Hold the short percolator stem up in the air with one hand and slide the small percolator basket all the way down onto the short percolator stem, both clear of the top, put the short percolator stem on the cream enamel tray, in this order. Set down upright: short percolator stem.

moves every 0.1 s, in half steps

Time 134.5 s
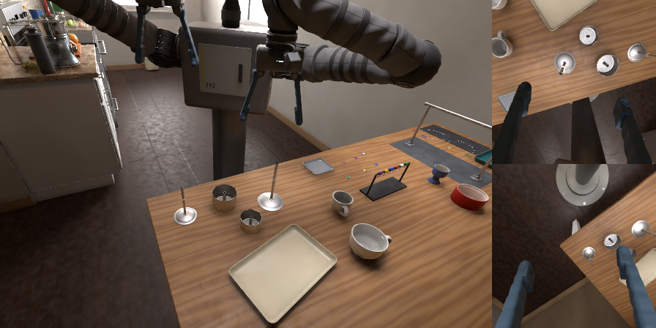C535 R451543415500600500600500499124e373499436 L518568393500600500400500501124e597530399

hold
R498508499502506497500 L498504496500498500500
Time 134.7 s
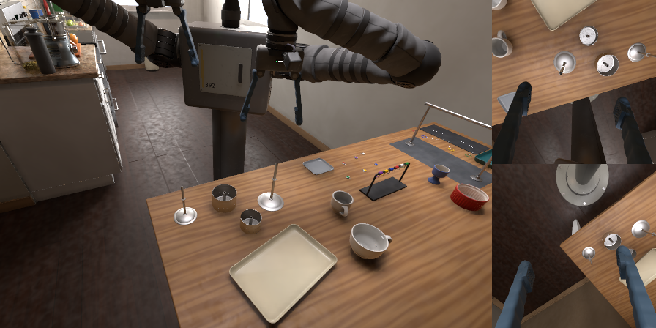C535 R451543415500600500600500499124e373499436 L518568393500600500400500501124e597530399

R497520495506514489500 L497510490500494500500
R495534491509524482500 L496518486500490500500
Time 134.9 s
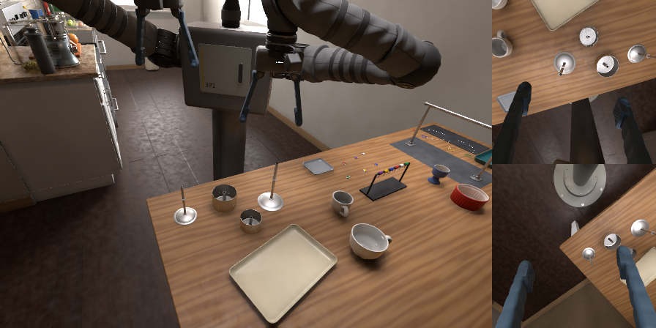C535 R451544415503600502600497494124e372501436 L518568392500600500400500499124e597530399

R493546487512530476500 L494524482500488500500
R491552485512534472500 L493526479500486500500
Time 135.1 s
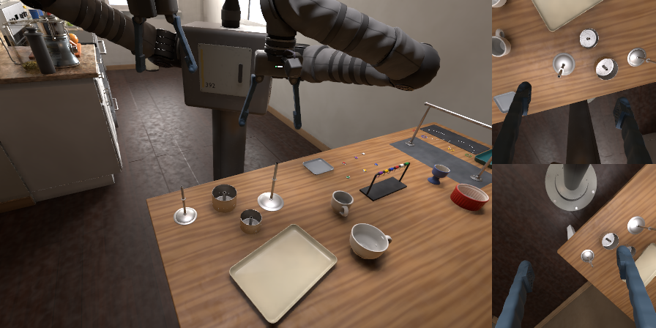C535 R450548414510599504599491486124e369506435 L518570391500600500400500496124e597531399

R491556485514538470500 L492528475500484500500
R491558485514538470500 L491532473500482500500
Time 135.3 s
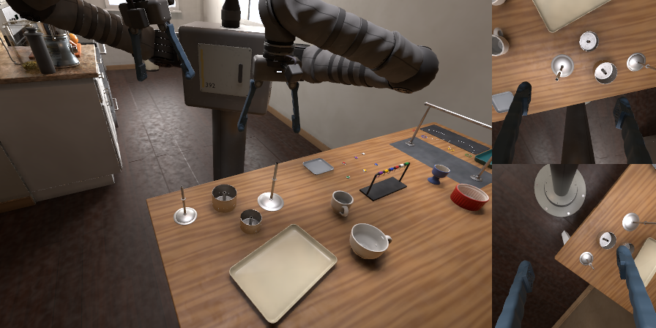C535 R450552413519598506595483475124e364513435 L517573389500600500400500491124e596532398

R491558485514540470500 L491534473500480500500
R491556483514538470500 L491536470500480500500
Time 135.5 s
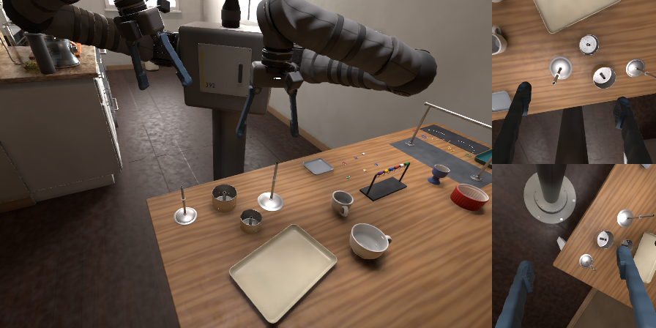C535 R449557411528596507590477464124e359520436 L516575387500600501401500486124e596534397

R490556484515538471500 L491536470500480500500
R491556483514538470500 L491536470500480500500
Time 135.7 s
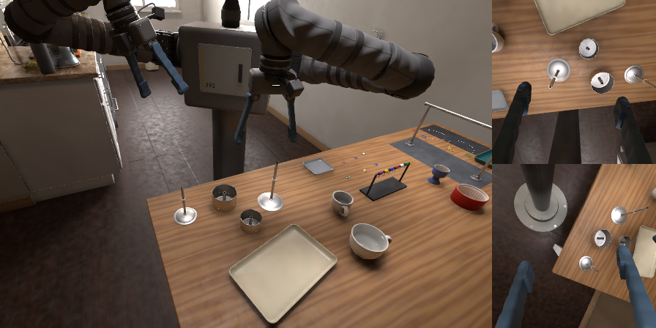C535 R448562410536593508584471454124e355527439 L515578384500600501402500480124e595536397

R491556483514540470500 L491538470498480499500
R491556483515540468500 L490538471497480500500
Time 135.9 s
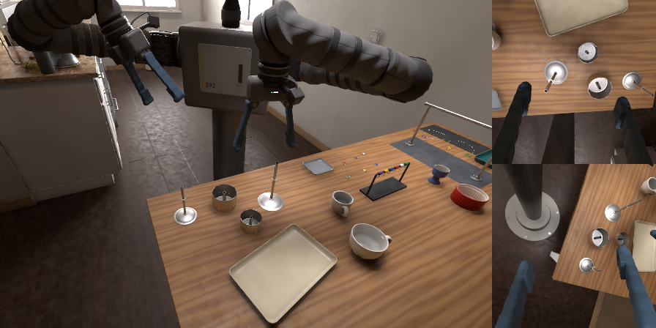C535 R447566409545589507576466444124e351533442 L515581382500600501403500475124e594538396

R491556483515540468500 L491538473498480499500
R491556483514538470500 L491538473499480502500
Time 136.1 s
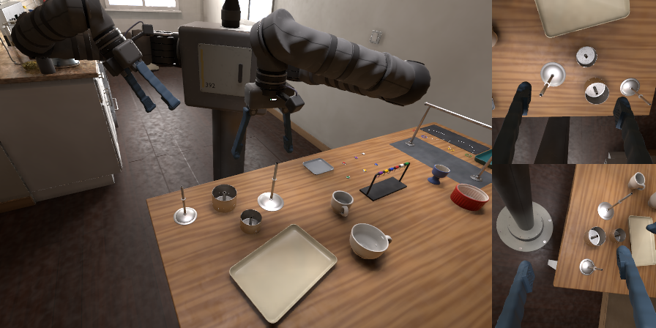C535 R447571407553585505566463434124e347540447 L514584380500600500405500469124e593540395

R488556483514538470500 L491538473500480500500
R488556483514538470500 L491540473500478500500
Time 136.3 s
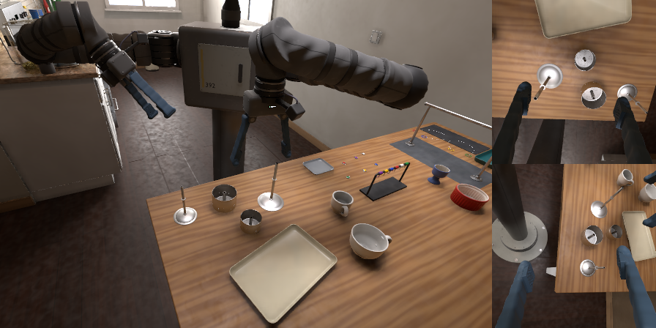C535 R446574406558581503558461429124e344545452 L513587378500600500406500465124e593542394

R489556481514540470500 L492540475500478500500
R489556481514540470500 L493542477500480500500
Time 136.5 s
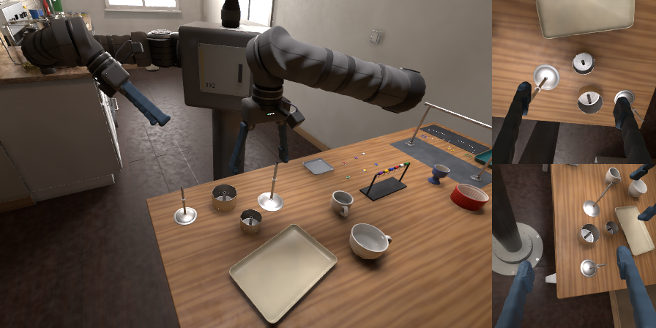C535 R445579405565576499547459421124e341550458 L513590376500600501408500460124e592543394

R489556481515540471483 L493542477499480502492e492534494
R488554480514540470500 L493542479500480500500e492536494
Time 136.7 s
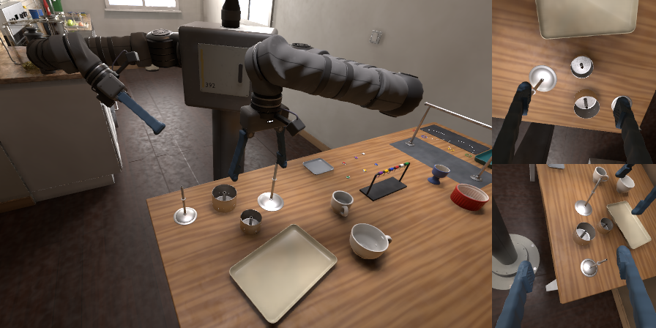C535 R444584403572569494531460414124e339553463 L512594374500600501412500453124e591546393

R489554481514538470466 L493542479498480499485
R488556480514538470500 L495544481498480499500
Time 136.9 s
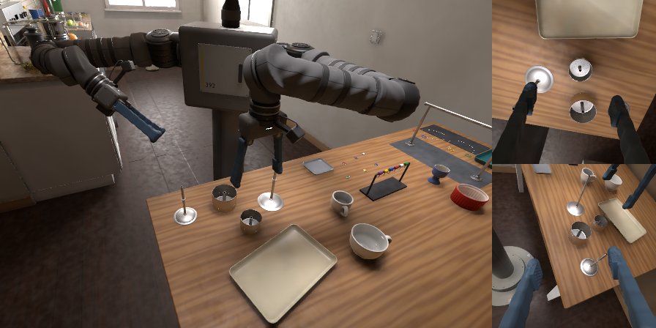C535 R443589401577563488518461410090e338556469 L511597372500600501414500448109e591549393

R488556480514540470473 L494544482497480500492
R491556480514540470500 L494546485499480502500
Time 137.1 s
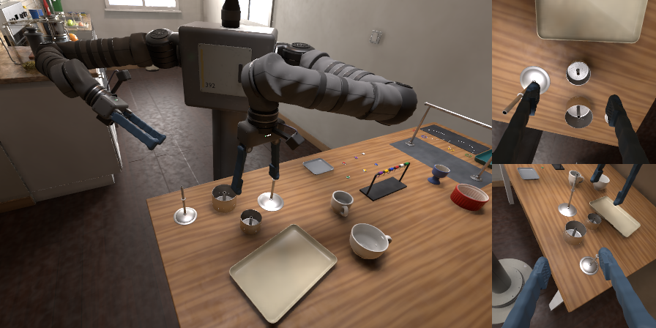C535 R442593400580557482505464407074e337558474 L511601370500600500417500444101e590551392

R492556481514540470482 L496546486500480500493
R493556479514540470500 L496546489500480500500
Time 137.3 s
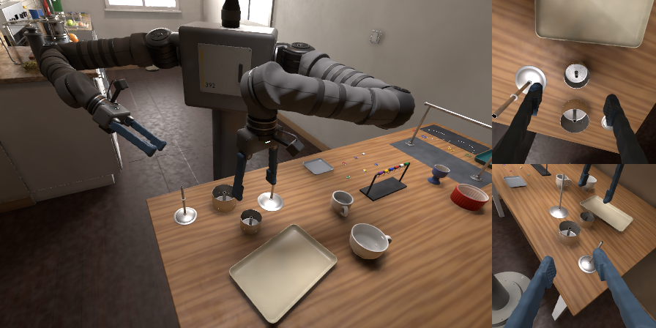C535 R442598398582551475492467406057e336560478 L511605369500600500421500439094e590554392

R495556478514540470482 L497546490500480500492
R496556479514540470500 L498544493500480500500
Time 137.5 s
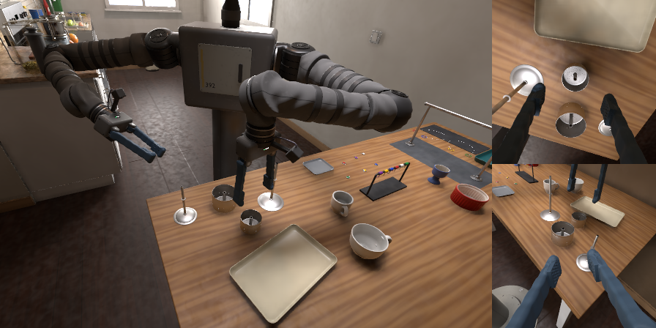C535 R442602396583545468479472406040e336561481 L510609369500600500424500435086e589556392

R499558479515540471500 L501542496500480500500
R502558478515540471500 L500540497500482500500
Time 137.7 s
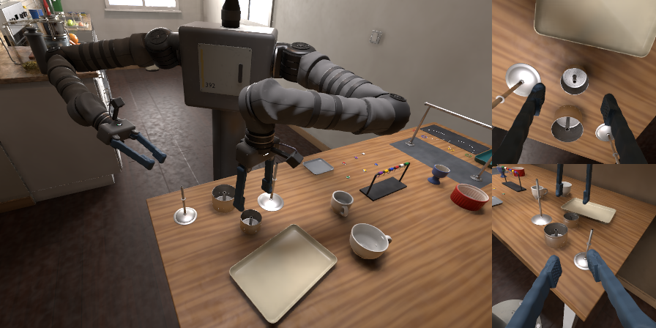C535 R442607394583540461467478408040e336563483 L510612368500600500428500431086e589558392

R505556478514540470500 L500538500500484500500
R510554478514538470500 L500534500500486500500
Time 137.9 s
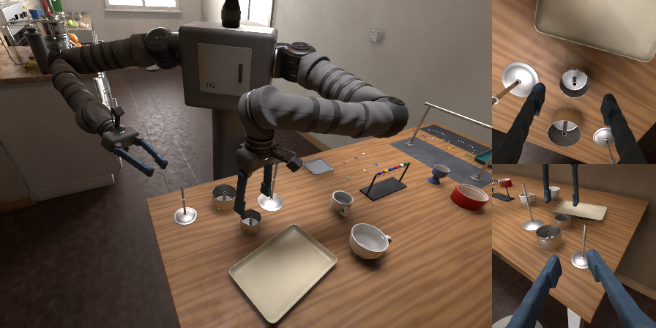C535 R442610393582536455458484411040e336566484 L510614368500600500430500428086e589560393

R512550479512536472500 L500530500500488500500
R512546482512532476500 L500526500497490500500
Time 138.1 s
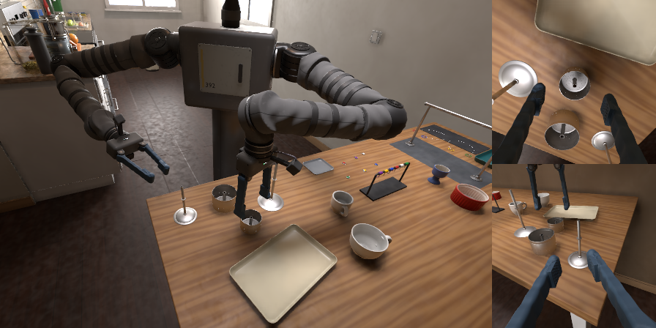C535 R443615391579530447446492416040e337570484 L510617368500600501434500425086e589562393

R511538486511528480500 L500524500497490500500
R507528491507522488500 L500518500
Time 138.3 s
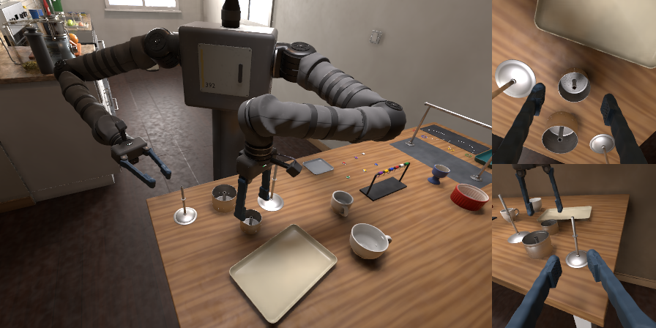C535 R444618390577527442440498420040e338574485 L510619368500600500436500423086e589563393

L500510500500496500500
R501508498502506497500
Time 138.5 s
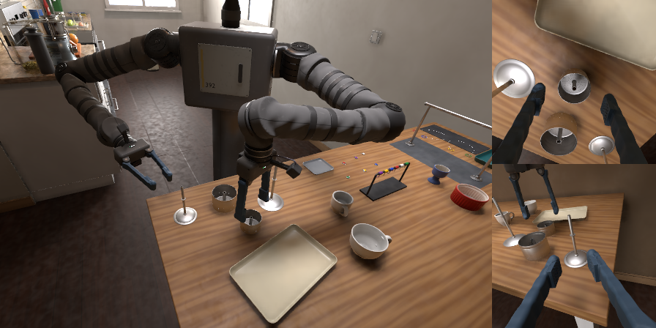C535 R444619389575526439437500422040e339576485 L510620368500600500436500423086e589564394

hold
hold
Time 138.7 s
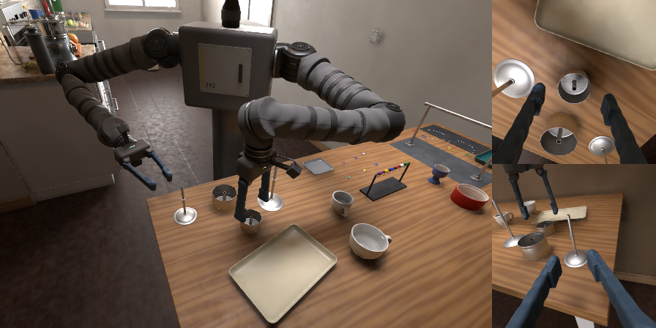C535 R444619389575526439437500423040e339577485 L510620368500600500436500423086e589564393

hold
R516508490 L500512500e499514502
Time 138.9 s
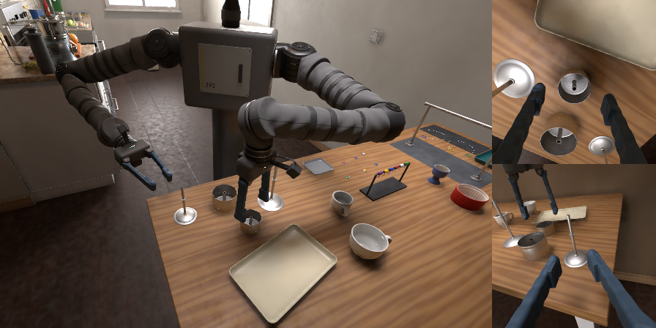C535 R444619389575526439437500423040e339577485 L510620368500600500436500423086e589564393

R532518477 L500524500
R548526462 L500538500
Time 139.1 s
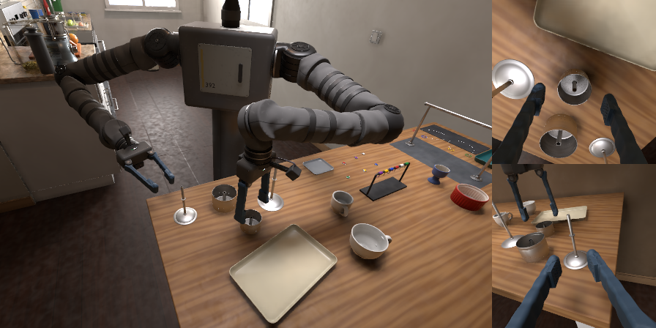C535 R447621387575526439437500423040e339577482 L510622368500600500436500423086e589565394

R557534454 L500546500
R560534451 L499548502
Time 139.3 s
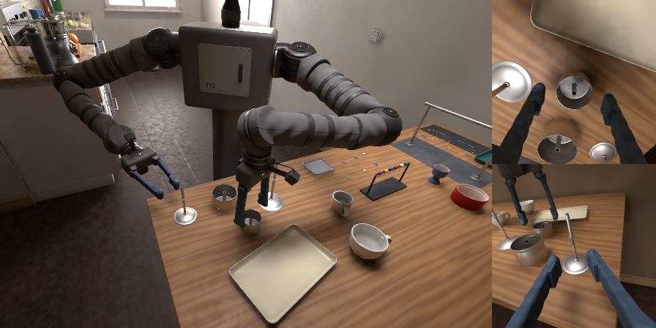C535 R452624383575526439437500422040e341579475 L510626368500600500436500423086e589567394

R561530449 L500548500
R556522455 L500542500
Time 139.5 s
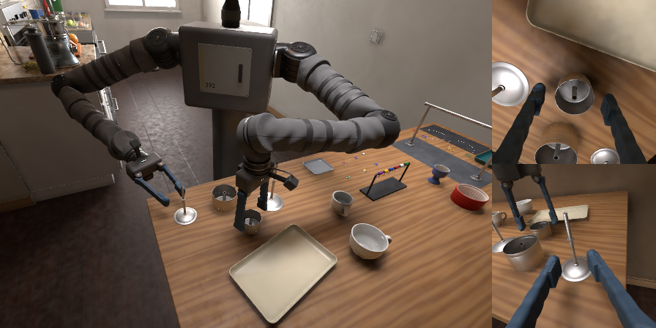C535 R457626379575526439437500422040e344582468 L510630368500600500436500423086e589570395

R550516460 L500536500
R541512468 L500528500
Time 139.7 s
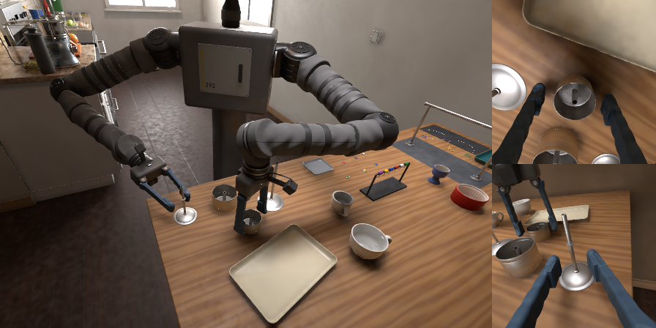C535 R461627376575526439437500422040e346583462 L510633368500600500436500423086e589571395

R530508475 L500522500
R517504485 L500514500
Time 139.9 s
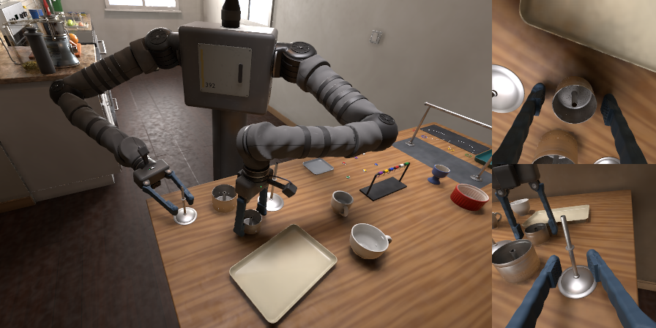C535 R463628374575526439437500423040e348584458 L510634368500600500436500423086e589572395

L500508500
R504500498
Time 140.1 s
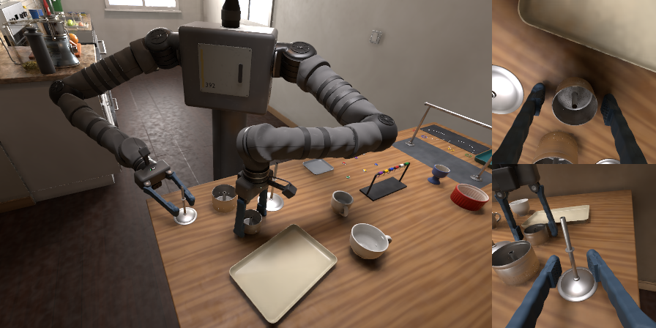C535 R464628373575526439437500423040e349583457 L510635368500600500436500423086e589573395

R501500498500500500460 L500500500500500500466
L500500500
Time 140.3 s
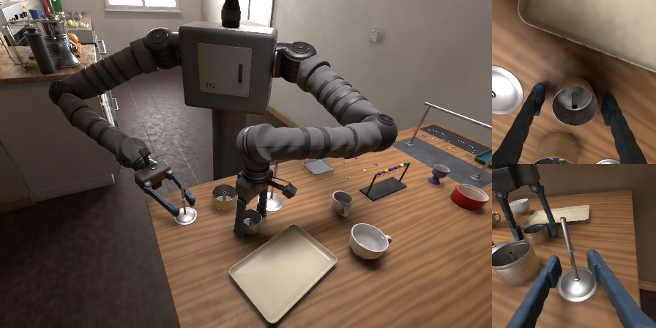C535 R464628373575526439437500422040e349583456 L510635368500600500436500423085e589573395

hold
hold
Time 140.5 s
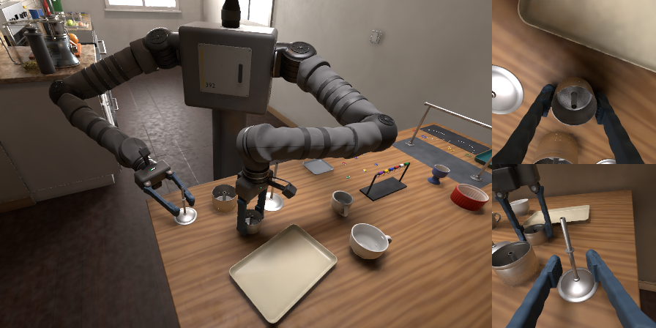C535 R464628373575526439437500422029e349583456 L510635368500600500436500423058e589573395

hold
hold
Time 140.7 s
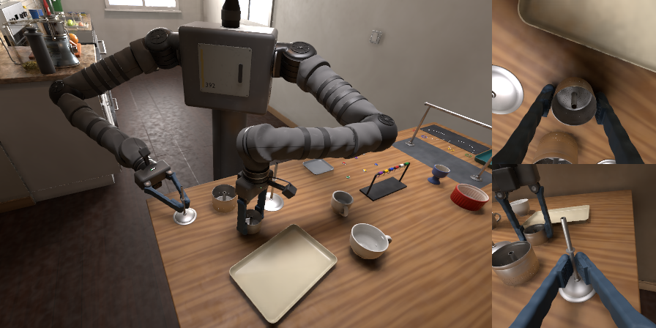C535 R464628373575526439437500422005e349583456 L510635368500600500436500423058e589573395

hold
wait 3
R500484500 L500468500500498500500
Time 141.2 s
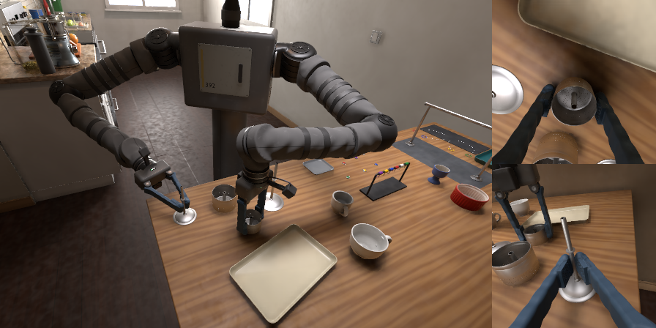C535 R464628373575526439437500422005e349583456 L510635368500600500436500423058e589573395

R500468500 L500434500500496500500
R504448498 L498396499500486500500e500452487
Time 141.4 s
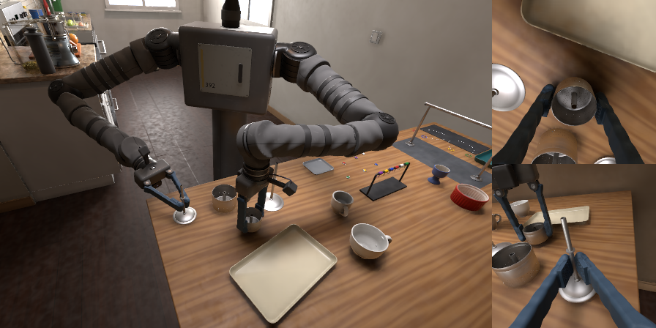C535 R464627373575526439437500423005e348582456 L510633368500600500437500423058e589571395

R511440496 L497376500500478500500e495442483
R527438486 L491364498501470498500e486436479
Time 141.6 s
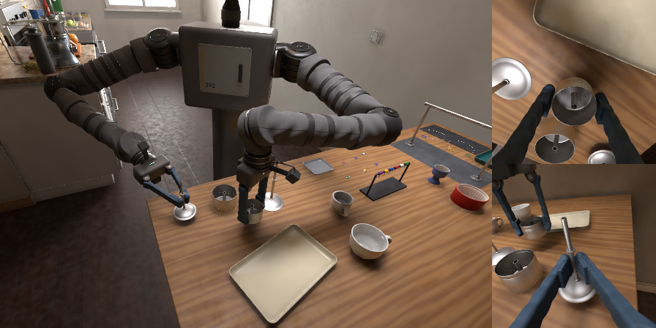C535 R464621373575526439437500423006e348578454 L510622368500600499441499419058e589566394

R540444478 L481360495501466498500
R552456473 L462364490503464500500
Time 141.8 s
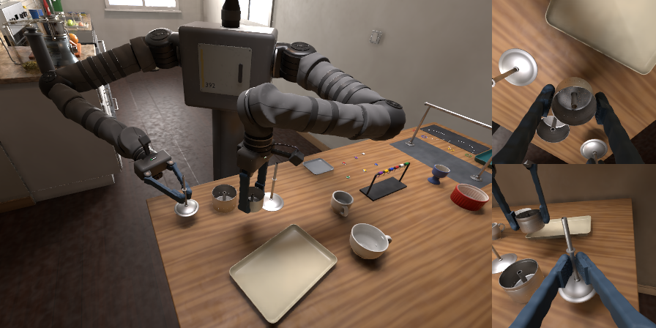C535 R466618372575526439437500423006e349574449 L509613368500600499447499415058e588561392

R558470469 L443374485502466501500
R557480471 L424394483500468500500
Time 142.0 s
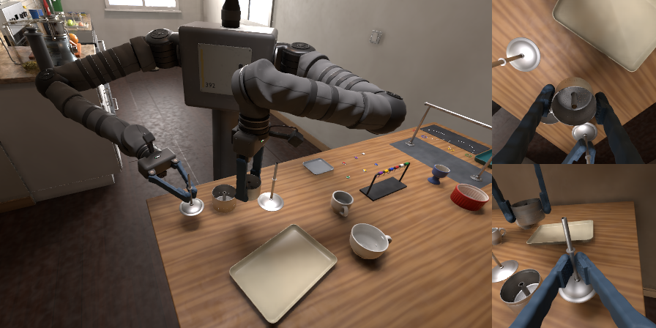C535 R472613369575526439437500422005e351571444 L505600367500600500457500409058e583555389

R551488472 L412414478500470500500e411436464
R543492475 L412438478500472500500e414446470
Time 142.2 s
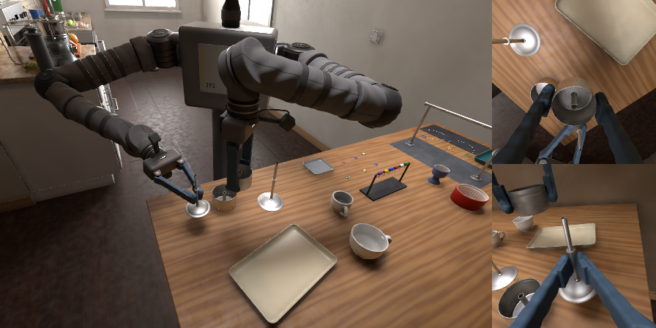C535 R476612367575526439437500422005e354570439 L498592365500600500465500406058e576549386

R536494480 L424456480500478500500e425460478
R526496487 L449474487499486502500
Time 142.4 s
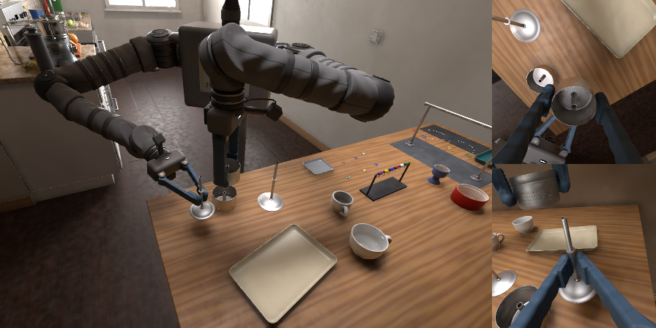C535 R478612365575526439437500422005e357570436 L493589364500600501471501404058e569545384

hold
hold
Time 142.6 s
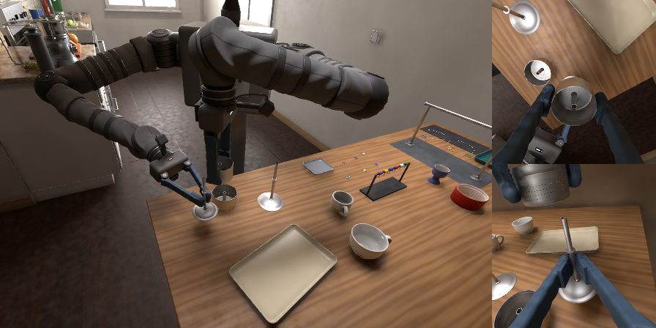C535 R481612364575526439437500422005e358570434 L489587363500600500475500403058e566544383

hold
hold
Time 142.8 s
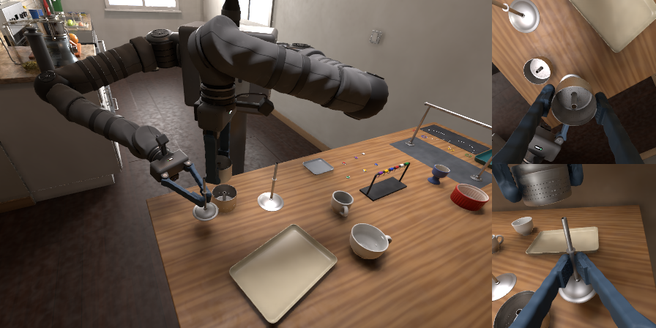C535 R481612364575526439437500422005e358570434 L488586363500600500475500403058e566544383

hold
L490502503
L479504504
